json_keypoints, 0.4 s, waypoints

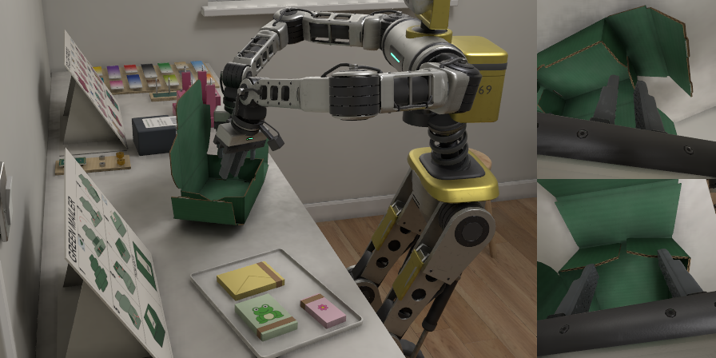R 471 -131 81, 1 -1 -100, -98 18 -1, 72. L 500 115 142, 28 -19 -94, 79 60 11, 20. Base. Camera 553 1552 792, -9 -90 -42, -100 9 1
{"right": {"points": [470.3, -130.3, 200.6, 516.6, -139.6, 81.1, 426.2, -123.0, 80.1]}, "left": {"points": [466.8, 138.3, 255.4, 515.7, 127.2, 144.7, 484.3, 103.5, 140.2]}, "base": [0.0, 0.0, 0.000]}

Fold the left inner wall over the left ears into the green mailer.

{"right": {"points": [469.8, -129.0, 192.8, 516.6, -137.9, 73.5, 426.5, -121.3, 72.1]}, "left": {"points": [488.6, 175.4, 251.3, 545.4, 168.2, 144.0, 521.7, 136.6, 140.8]}}
